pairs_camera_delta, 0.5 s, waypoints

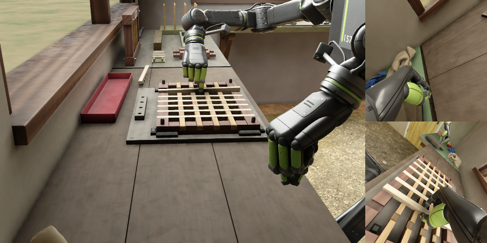R 55 -104 1225, 1 93 36, 3 36 -93, 2, tips 15 35 124, 16 59 125, 7 45 62, -10 43 56, -22 42 51. L 160 85 592, 2 93 37, 98 -9 19, 0, tips 14 -38 123, 18 -49 125, 6 -44 68, -10 -41 60, -21 -40 55. Base. Camera 378, -1 -93 -36

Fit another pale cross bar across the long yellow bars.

R: position x=+0 y=+6 z=+1 grip=-2 thumb thumb_x=+2 thumb_y=+17 thumb_z=-6 index index_x=+2 index_y=-18 index_z=-7 middle middle_x=+0 middle_y=+0 middle_z=+0 ring ring_x=+0 ring_y=+0 ring_z=+0 little little_x=+1 little_y=-1 little_z=+0 | L: position x=+0 y=+0 z=+0 thumb thumb_x=+1 thumb_y=-3 thumb_z=-1 index index_x=+0 index_y=-1 index_z=+0 middle middle_x=+0 middle_y=+0 middle_z=+0 ring ring_x=+0 ring_y=+0 ring_z=+0 little little_x=+0 little_y=+0 little_z=+0 | base forward=+0 left=+0 turn_left=+0.0
